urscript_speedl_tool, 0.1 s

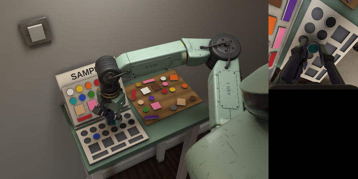R -87 773 597, 1 100 0, 83 0 -55, 24. Base. Camera 833, -1 72 70, 100 1 0

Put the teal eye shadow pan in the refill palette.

speedl(in_tool([-0.214, -0.084, 0.000, -0.01, -0.03, 0.51]), a=5)
rq_move(216)
set_base([0.000, 0.000, 0.00])
